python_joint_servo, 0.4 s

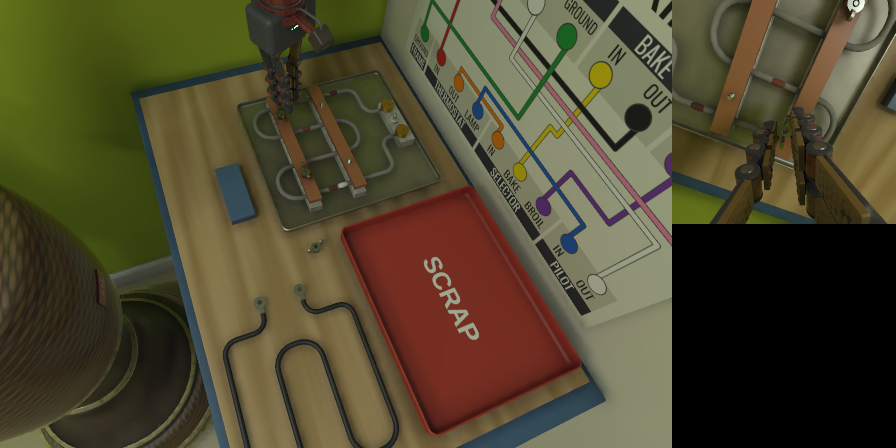R joints -20 19 31 88 0 42 -99, 582 205 100, 1 0 -100, -87 -50 -1, 13. Torso joints 258. Camera 473 -305 651, 19 41 -89, 95 -30 7
arm.servo_j([-0.357, 0.324, 0.537, 1.532, -0.007, 0.732, -1.733])
arm.gripper.move(0.013)
torso.move(0.258)

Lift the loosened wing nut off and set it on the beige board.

arm.servo_j([-0.391, 0.190, 0.596, 1.695, -0.003, 0.653, -0.948])
arm.gripper.move(0.009)
